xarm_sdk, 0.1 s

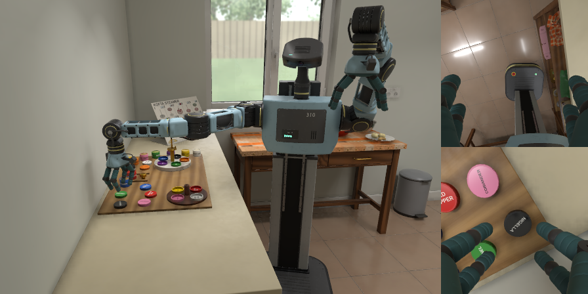R 380 -690 104, -1 1 -100, 95 -30 -2, 45, tips 19 -31 130, 19 31 130, -19 31 130, -19 -31 130. L 499 113 454, 0 0 -100, 0 -100 0, 112, tips 19 66 131, 19 -66 131, -19 -66 131, -19 66 131. Base. Camera 1427 -119 605, -94 -16 -30, -16 99 0
right.set_servo_cartesian([380.3, -690.0, 104.0, -179.0, -0.3, 72.6])
right.set_gripper_position(346)
right.move_thumb(18.6, -30.5, 130.3)
right.move_index(18.6, 31.1, 130.4)
right.move_middle(-18.6, 31.1, 130.4)
right.move_ring(-18.6, -31.3, 130.4)
left.set_servo_cartesian([498.6, 113.5, 454.4, -179.9, 0.0, 0.0])
left.set_gripper_position(850)
left.move_thumb(18.6, 66.1, 131.0)
left.move_index(18.6, -66.1, 131.0)
left.move_middle(-18.6, -66.1, 131.0)
left.move_ring(-18.6, 66.1, 131.0)
base.move(0.0, 0.0, 0.0)

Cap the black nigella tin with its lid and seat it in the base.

right.set_servo_cartesian([382.0, -694.5, 81.8, -179.9, 0.0, 72.7])
right.set_gripper_position(316)
right.move_thumb(18.6, -33.5, 131.3)
right.move_index(18.6, 33.1, 131.4)
right.move_middle(-18.6, 34.1, 131.4)
right.move_ring(-18.6, -33.3, 131.4)
left.set_servo_cartesian([498.7, 114.6, 454.1, -180.0, 0.0, 0.0])
base.move(-0.2, 0.0, 0.0)
